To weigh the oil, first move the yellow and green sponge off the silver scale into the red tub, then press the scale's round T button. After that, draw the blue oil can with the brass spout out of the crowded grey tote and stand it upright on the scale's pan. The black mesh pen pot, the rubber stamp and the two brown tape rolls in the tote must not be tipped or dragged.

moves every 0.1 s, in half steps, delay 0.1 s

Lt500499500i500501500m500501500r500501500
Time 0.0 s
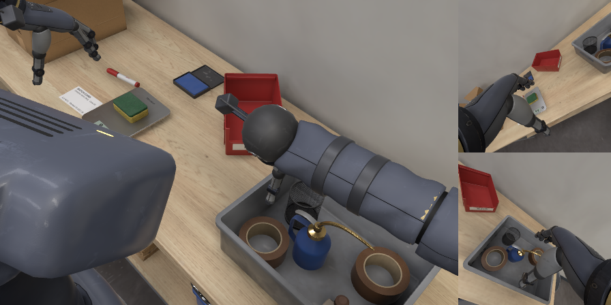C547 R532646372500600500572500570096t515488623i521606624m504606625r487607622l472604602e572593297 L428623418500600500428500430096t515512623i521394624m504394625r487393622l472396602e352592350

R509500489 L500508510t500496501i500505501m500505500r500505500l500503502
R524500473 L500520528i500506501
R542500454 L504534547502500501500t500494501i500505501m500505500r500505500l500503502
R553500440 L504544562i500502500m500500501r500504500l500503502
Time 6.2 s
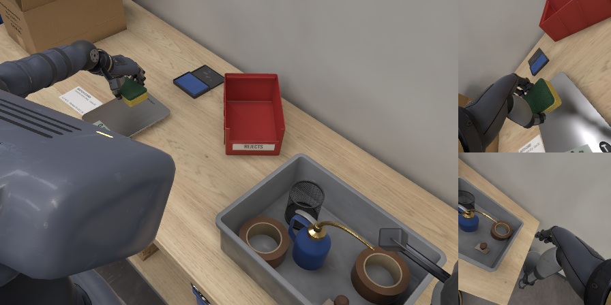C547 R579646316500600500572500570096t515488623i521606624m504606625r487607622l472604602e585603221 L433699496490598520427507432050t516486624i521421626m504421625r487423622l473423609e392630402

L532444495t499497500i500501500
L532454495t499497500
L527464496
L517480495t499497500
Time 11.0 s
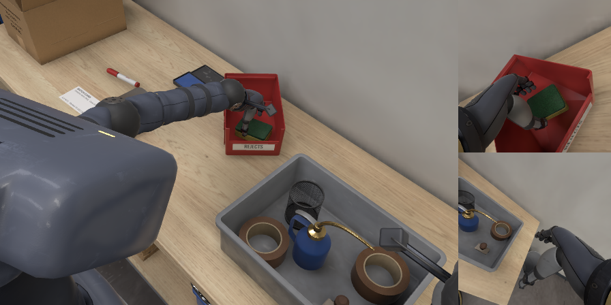C547 R579646316500600500572500570096t515488623i521606624m504606625r487607622l472604602e585603221 L522711479504600508455509411073t515497624i521409626m504409625r487409622l472408608e448644405

L486398499e453452524
L463406498498500499500
L433428498
L406456496501500498500
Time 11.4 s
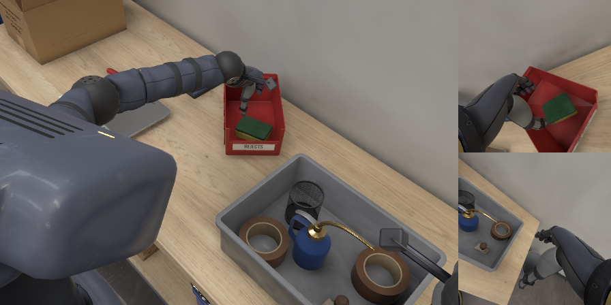C547 R579646316500600500572500570096t515488623i521606624m504606625r487607622l472604602e585603221 L518691479504600509455510411073t515497624i521409626m504409625r487409622l472408608e437635410

L391482495504500498500
L386498496504500498500
L387502494502500497500
L390502494502500497500
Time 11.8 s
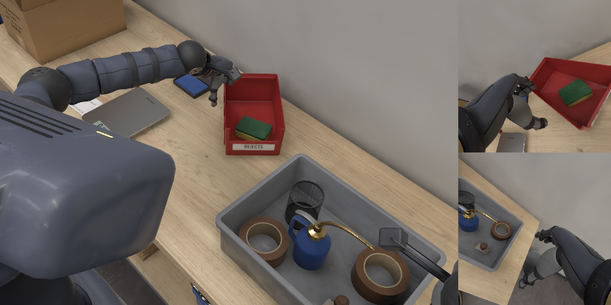C547 R579646316500600500572500570096t515488623i521606624m504606625r487607622l472604602e585603221 L496685479505599511455513411073t515497624i521409626m504409625r487409622l472408608e414632409

L388502495505500497500
L387502494505500497500
L387502494504502498500
L388504495504502498500
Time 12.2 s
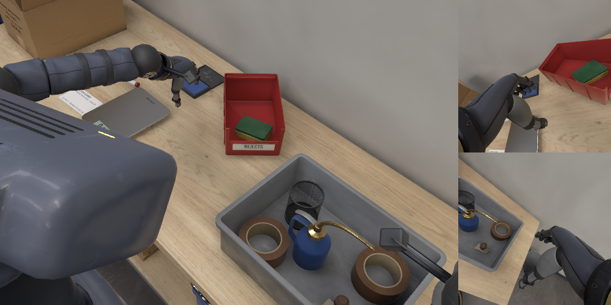C547 R579646316500600500572500570096t515488623i521606624m504606625r487607622l472604602e585603221 L473685478508599515456517412073t515497624i521409626m504409625r487409622l472408608e393627403

L390510494505500497500
L393520493505500497500
L394530495505500497500
L403540497504500498500
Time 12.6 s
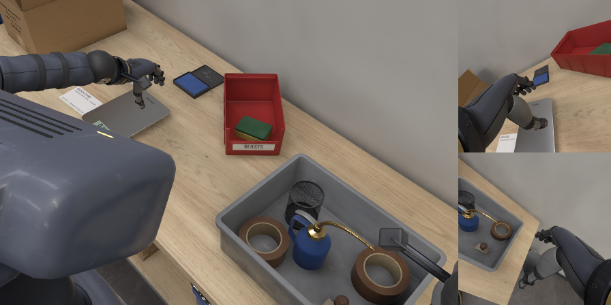C547 R579646316500600500572500570096t515488623i521606624m504606625r487607622l472604602e585603221 L449688477510598519456522413073t515497624i521409626m504409625r487409622l472408608e378618395

L418552496504500498500
L438558497504500498500
L460554499
L476550498
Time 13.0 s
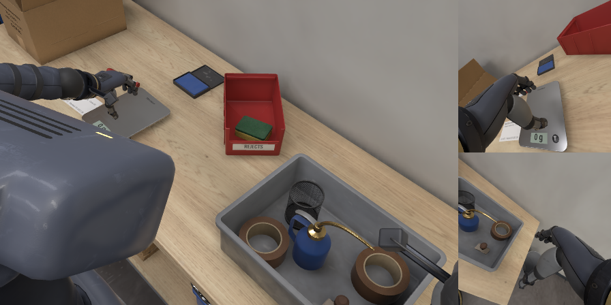C547 R579646316500600500572500570096t515488623i521606624m504606625r487607622l472604602e585603221 L432698477512597522456525414073t515497624i521409626m504409625r487409622l472408608e374615392

L484548498
L490546497
L494538501
L497530500
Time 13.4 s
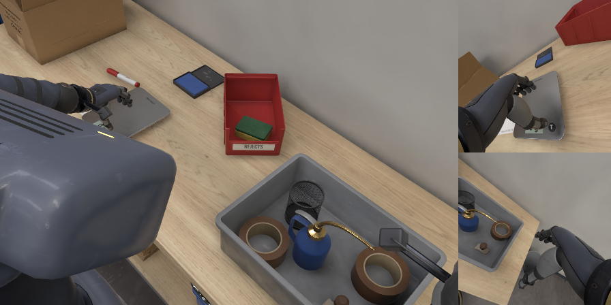C547 R579646316500600500572500570096t515488623i521606624m504606625r487607622l472604602e585603221 L428708477512597522456525414073t515497624i521409626m504409625r487409622l472408608e376618393

L500516500
L500506500
hold
hold
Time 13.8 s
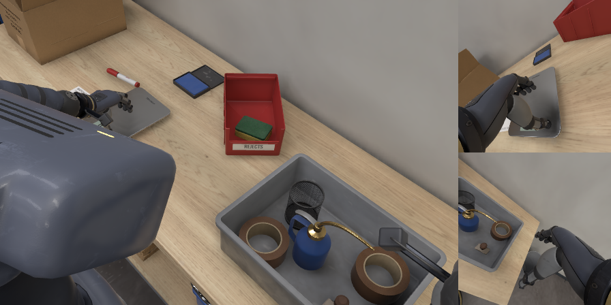C547 R579646316500600500572500570096t515488623i521606624m504606625r487607622l472604602e585603221 L427712477512597522456526414073t515497624i521409626m504409625r487409622l472408608e377621394

hold
L500504500502500501500
L500508500
L498510499
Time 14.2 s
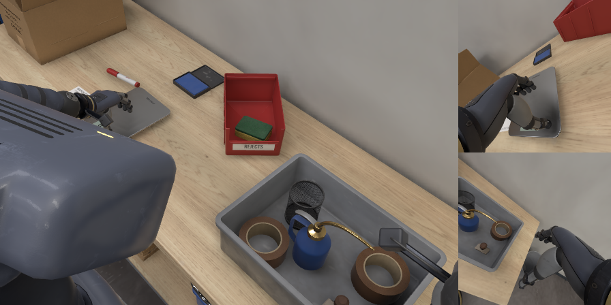C547 R579646316500600500572500570096t515488623i521606624m504606625r487607622l472604602e585603221 L427713477511597523456526414073t515497624i521409626m504409625r487409622l472408608e377622394

L500510500
L500512500
L500510500
L500512500
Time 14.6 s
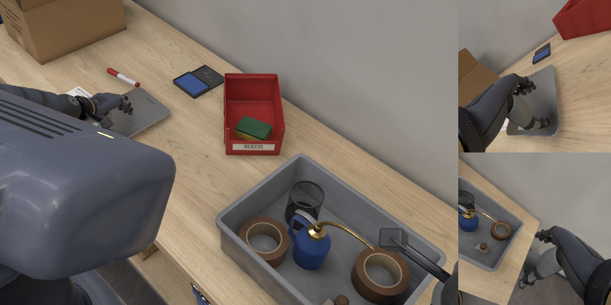C547 R579646316500600500572500570096t515488623i521606624m504606625r487607622l472604602e585603221 L427715477512597523456526414073t515497624i521409626m504409625r487409622l472408608e378623394

L502500501
hold
hold
hold
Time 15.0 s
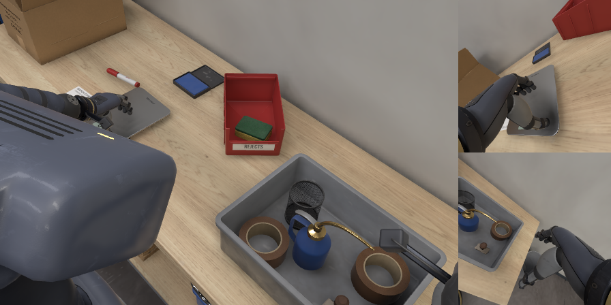C547 R579646316500600500572500570096t515488623i521606624m504606625r487607622l472604602e585603221 L427715477511597523456525414073t515497624i521409626m504409625r487409622l472408608e378623394

hold
hold
L501486498
L501470498
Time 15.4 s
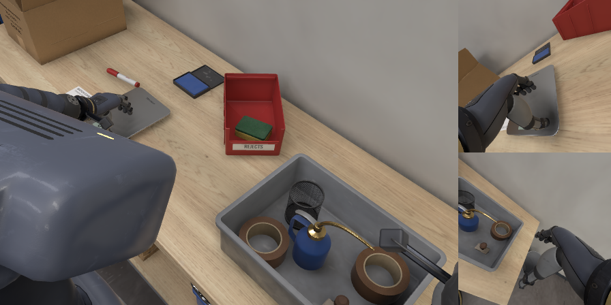C547 R579646316500600500572500570096t515488623i521606624m504606625r487607622l472604602e585603221 L427714477511597523456526414072t515497624i521409626m504409625r487409622l472408608e378623394

L502454501
L500448500
L500464500
hold
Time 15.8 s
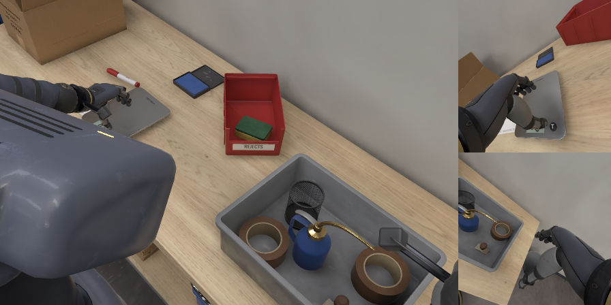C547 R579646316500600500572500570096t515488623i521606624m504606625r487607622l472604602e585603221 L427705477511597523456526414073t515497624i521409626m504409625r487409622l472408608e375617393

L502498501
hold
L500500500
hold
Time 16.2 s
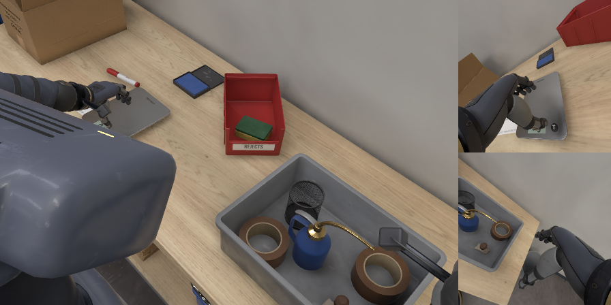C547 R579646316500600500572500570096t515488623i521606624m504606625r487607622l472604602e585603221 L427705477512597523456526414073t515497624i521409626m504409625r487409622l472408608e375616392

hold
L516488490
L533476475500502500500
L548464462
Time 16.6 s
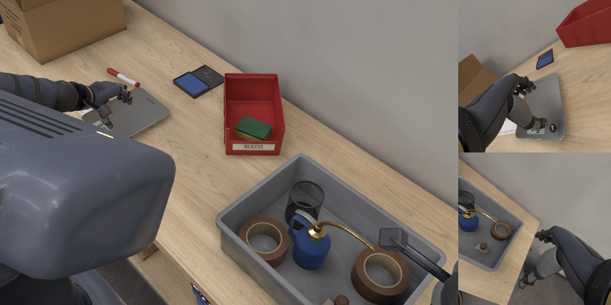C547 R579646316500600500572500570096t515488623i521606624m504606625r487607622l472604602e585603221 L429703475512597523456526414073t515497624i521409626m504409625r487409622l472408608e375616392

L557456454499504502500
L568450447498506503500
L573448443498510503500
L577446442496512502500
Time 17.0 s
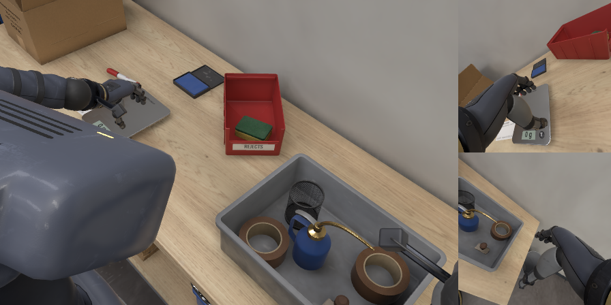C547 R579646316500600500572500570096t515488623i521606624m504606625r487607622l472604602e585603221 L444692463511597522452524416073t515497624i521409626m504409625r487409622l472408608e372610390

L576446443495512503500
L577448442495510503500
L581452440495512503500
L583456438495512503500
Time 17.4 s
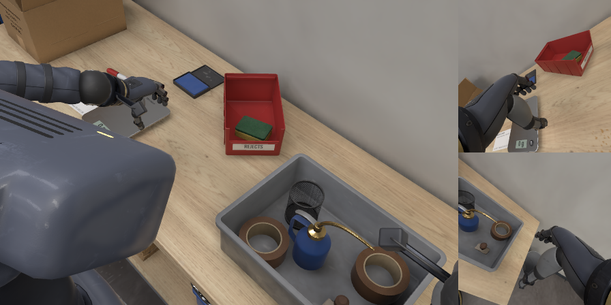C547 R579646316500600500572500570096t515488623i521606624m504606625r487607622l472604602e585603221 L461681450510598518444520419073t515497624i521409626m504409625r487409622l472408608e373611391

L583460438495512503500
L584466437495512503500
L587470436495512503500
L587474436495510503500
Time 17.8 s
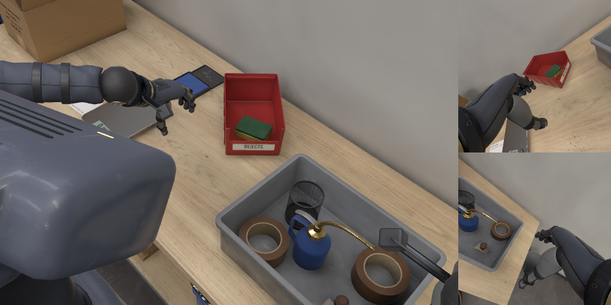C547 R579646316500600500572500570096t515488623i521606624m504606625r487607622l472604602e585603221 L476674438509599514438516423073t515497624i521409626m504409625r487409622l472408608e377617394

L587478436495510503500e565556537
L588484435496512505500e578556537
L591490434496512505500e589554536
L589494433495512503500
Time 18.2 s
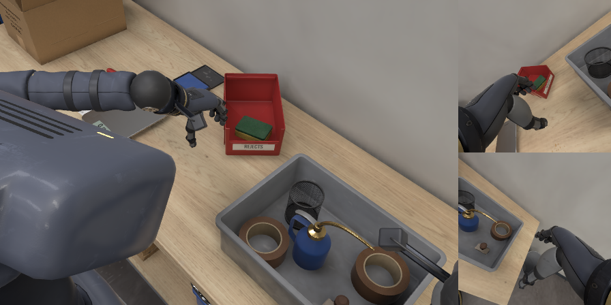C547 R579646316500600500572500570096t515488623i521606624m504606625r487607622l472604602e585603221 L494670424507599510431512428073t515497624i521409626m504409625r487409622l472408608e391629402

L589496433495512503500
L589498433495512503500
L589498433496510505500
L589500433496510505500
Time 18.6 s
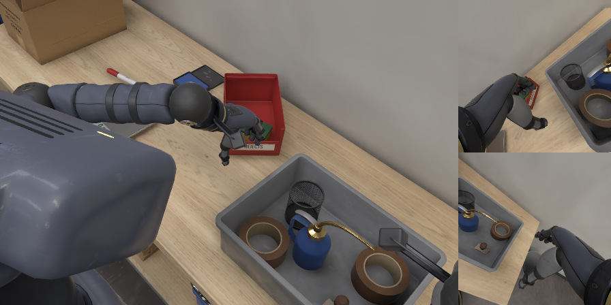C547 R579646316500600500572500570096t515488623i521606624m504606625r487607622l472604602e585603221 L513670409504600506425507434073t515497624i521409626m504409625r487409622l472408608e412639407

L589498433496512502500e607518501
L588498435496512502500e603510496
L585498435495510503500e603508490
L580498438496508502500
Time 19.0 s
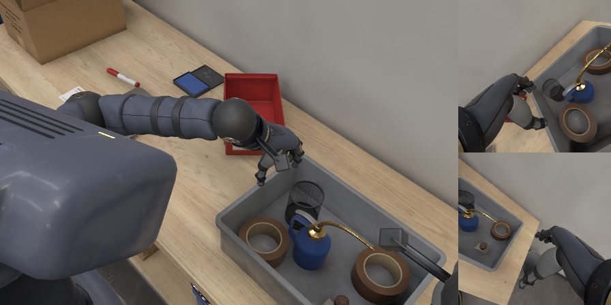C547 R579646316500600500572500570096t515488623i521606624m504606625r487607622l472604602e585603221 L532669395502600503420503440073t515497624i521409626m504409625r487409622l472408608e435644407

L572498445499506502500
L562500452499506502500
L554498458
L546498465
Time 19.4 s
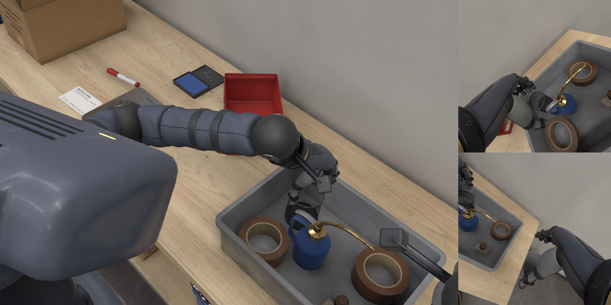C547 R579646316500600500572500570096t515488623i521606624m504606625r487607622l472604602e585603221 L548669382500600501417500444073t515497624i521409626m504409625r487409622l472408608e457645401

L535500472
L521500483
hold
hold
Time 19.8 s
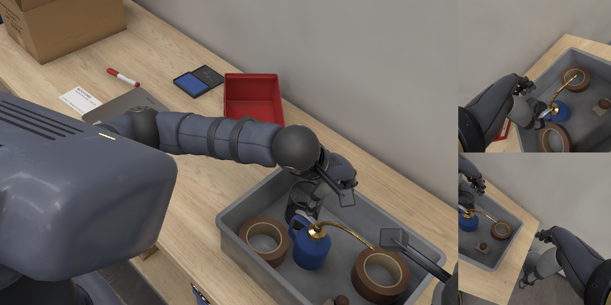C547 R579646316500600500572500570096t515488623i521606624m504606625r487607622l472604602e585603221 L553669378500600501417500444073t515497624i521409626m504409625r487409622l472408608e463645399

hold
hold
L498520503
L499542504
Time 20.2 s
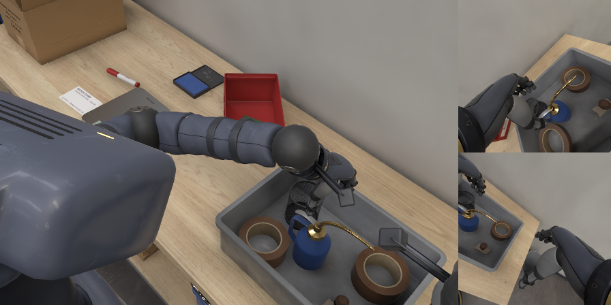C547 R579646316500600500572500570096t515488623i521606624m504606625r487607622l472604602e585603221 L553669378501600501417501444073t515497624i521409626m504409625r487409622l472408608e463645399

L498564503499500502500e483522496
L498572503
L499574502
L500568500
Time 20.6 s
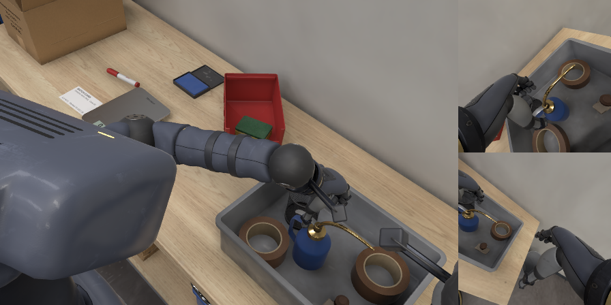C547 R579646316500600500572500570096t515488623i521606624m504606625r487607622l472604602e585603221 L552683379500600500417500444073t515497624i521409626m504409625r487409622l472408608e460650398

L500558500
L498548499
L500538500
L500528500
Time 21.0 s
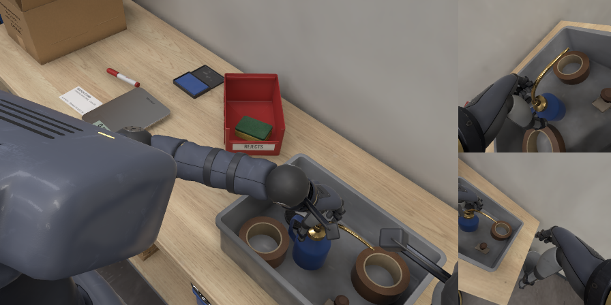C547 R579646316500600500572500570096t515488623i521606624m504606625r487607622l472604602e585603221 L552695379500600500417500444073t515497624i521409626m504409625r487409622l472408608e457656396

L500514500
hold
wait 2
Lt500492500i500508500m500508500r500508500l500512501
Lt500488500i500511500m500512500r500512500l500516501
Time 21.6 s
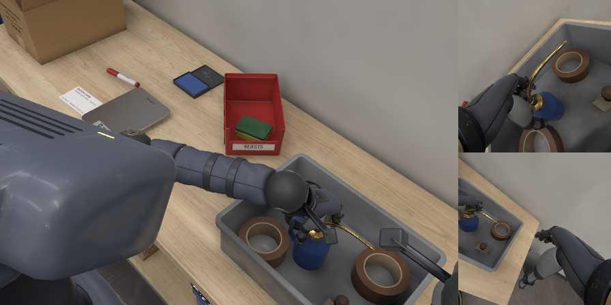C547 R579646316500600500572500570096t515488623i521606624m504606625r487607622l472604602e585603221 L553697379500600500417500444073t515497624i521409626m504409625r487409622l472408608e457657395

Lt500488500i500511500m500512500r500512500l500514501
Lt500489500i500511500m500512500r500512500l500512500
Lt500490500i500512500m500512500r500512500l500512500
Lt500491500i500513500m500512500r500512500l500505500
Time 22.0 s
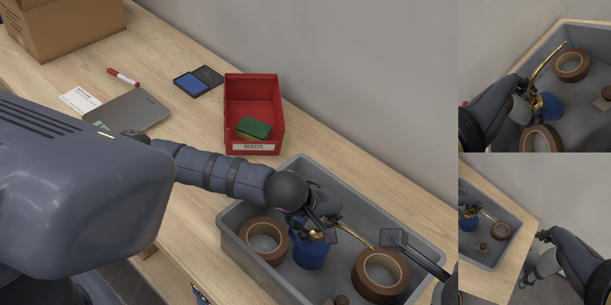C547 R579646316500600500572500570096t515488623i521606624m504606625r487607622l472604602e585603221 L552697379500600500417500444047t515484624i521422626m504423625r487423622l472425609e457657395

Lt500490500i500508500m500505500r500506500l500504500
Lt500497499i500503499m500501499r500504500l500501500
Lt501485496i500507497m500502498
Lt502475492i499513496m501506497
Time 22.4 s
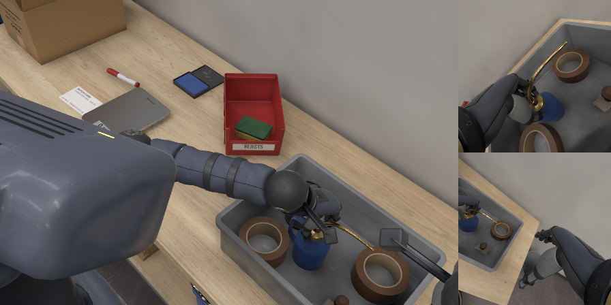C547 R579646316500600500572500570096t515488623i521606624m504606625r487607622l472604602e585603221 L553697379500600500417500444034t515479625i521429626m504430626r487434622l472433609e457657395

Lt503472492i499515496m501507498
Lt503473492i499517496m501510498r500502500l500501500
L500490500
L500476500m500510497
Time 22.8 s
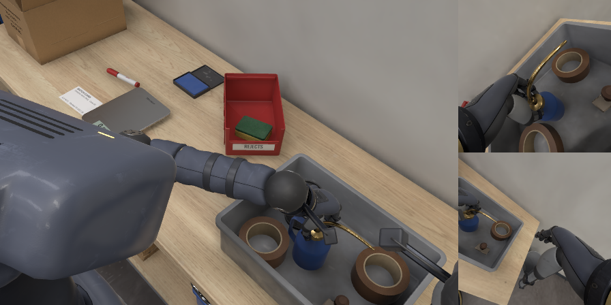C547 R579646316500600500572500570096t515488623i521606624m504606625r487607622l472604602e585603221 L552697379500600500417500444032t515477624i521429625m504430625r487435622l472433609e457657395

L500454500i499518495
L500434500e510468516
L500416500
L498408499
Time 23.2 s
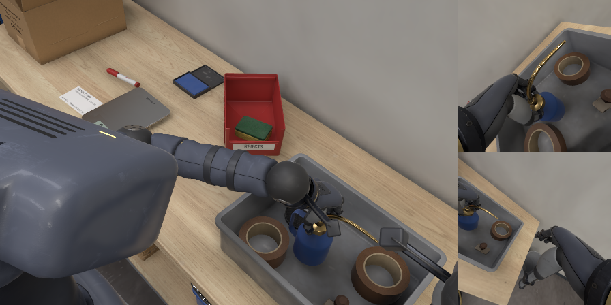C547 R579646316500600500572500570096t515488623i521606624m504606625r487607622l472604602e585603221 L553689379500600500417500444032t515477624i521429626m504430626r487437622l472434609e458654396

L498408499
L500414500
L500426500
L498438499
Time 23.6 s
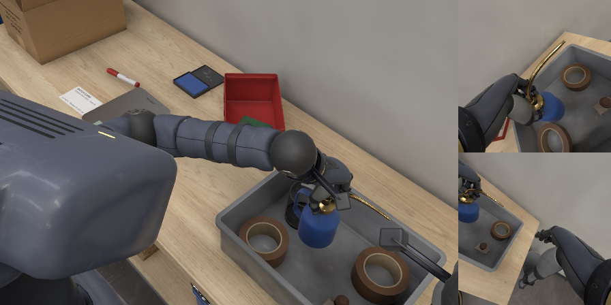C547 R579646316500600500572500570096t515488623i521606624m504606625r487607622l472604602e585603221 L552671379500600500417500444032t515477624i521429626m504430626r487437622l472434609e462646399

L498456499
L498478499
L500492500
hold
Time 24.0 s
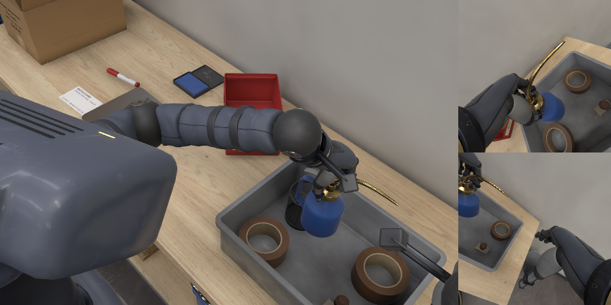C547 R579646316500600500572500570096t515488623i521606624m504606625r487607622l472604602e585603221 L552662379500600500417500444032t515477624i521429626m504430626r487437622l472434609e464642400

hold
L482498516t501473492e477494513
L463498534e454496522
L443498552e433498526
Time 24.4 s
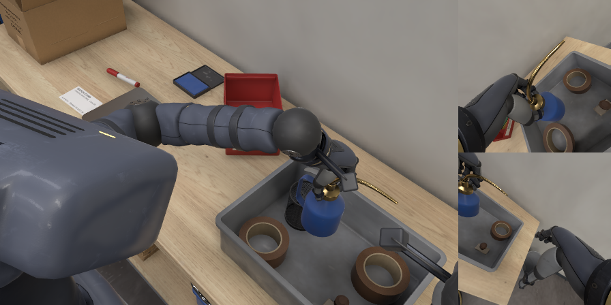C547 R580646316500600500572500570096t515488623i521606624m504606625r487607622l472604602e585603221 L551662380500600500417500444032t515477624i521429626m504430626r487437622l472434609e462642401

L433498562e420500526
L425496571500496500500e410496526
L423498574500492500500e408494522
L421498573500490500500e408492516
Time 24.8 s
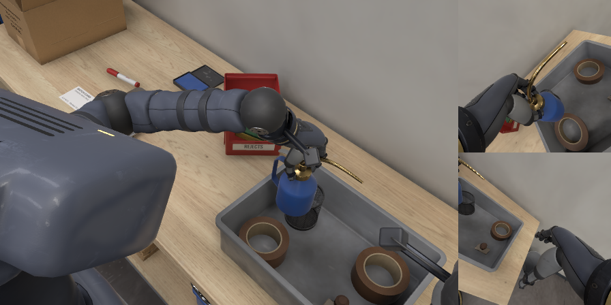C547 R579646316500600500572500570096t515488623i521606624m504606625r487607622l472604602e585603221 L538662393500600500418500443032t515477624i521429626m504430626r487437622l472434609e446641406

L421498573500490500500e407488510
L420498574499490502500
L420496574499488502500
L420498574500488500500
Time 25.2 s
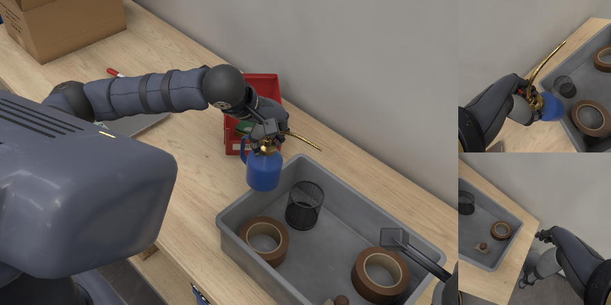C547 R579646316500600500572500570096t515488623i521606624m504606625r487607622l472604602e585603221 L522662409500600500422500437032t515477624i521429626m504430626r487437622l472434609e427639409

L423498574500488500500
L421498573500488500500
L421496573502488501500
L420496574502486501500
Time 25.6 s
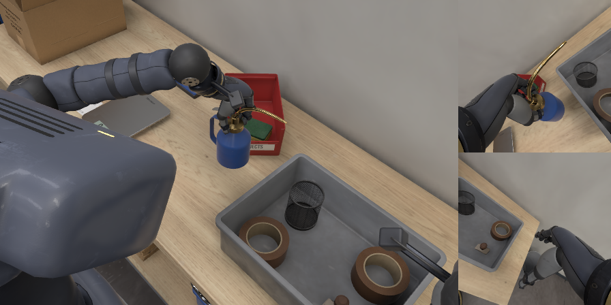C547 R579646316500600500572500570096t515488623i521606624m504606625r487607622l472604602e585603221 L505662425500600499428500431032t515477624i521429626m504430626r487437622l472434609e409635407

L422496576500486500500
L420498574500488500500
L420498574500488500500
L421498573500488500500
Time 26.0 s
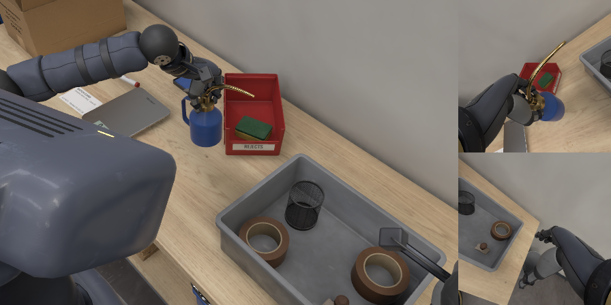C547 R579646316500600500572500570096t515488623i521606624m504606625r487607622l472604602e585603221 L489662442500600499435499424032t515477624i521429626m504430626r487437622l472434609e396630404

L423496574503488500500
L421498573502488501500
L420496574500488500500
L420498574500488500500
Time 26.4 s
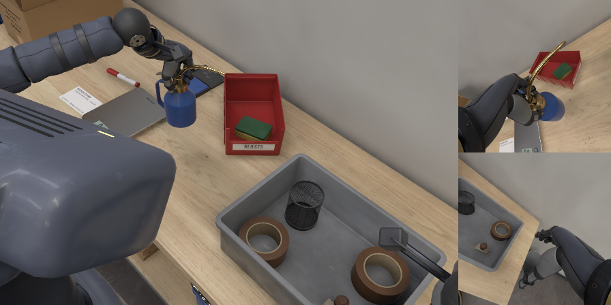C547 R579646316500600500572500570096t515488623i521606624m504606625r487607622l472604602e585603221 L472662458500600500442500419032t515477624i521429626m504430626r487437622l472434609e387624401

L423498574500488500500
L421504573502488501500e493488497
L424510572503488500500
L424520570502488501500
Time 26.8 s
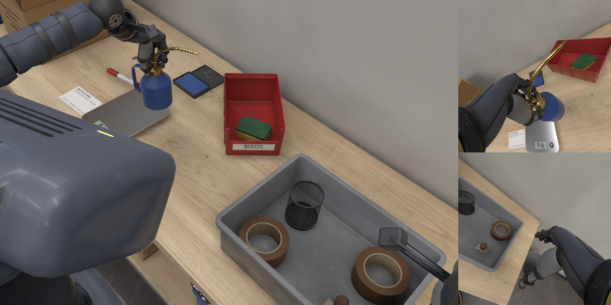C547 R579646316500600500572500570096t515488623i521606624m504606625r487607622l472604602e585603221 L455663474500600499449499414032t515477624i521429626m504430626r487437622l472434609e385622399

L426534567500488500500
L436548561500490500500
L446558552502494501500
L459566539502496501500
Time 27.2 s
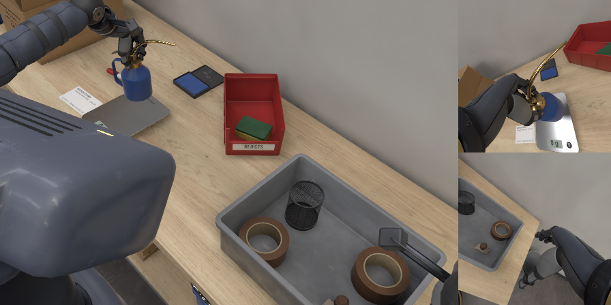C547 R579646316500600500572500570096t515488623i521606624m504606625r487607622l472604602e585603221 L440670489500600499456499410032t515477624i521429626m504430626r487437622l472434609e387624400

L472566526
L483562515
L490554510
L493546505
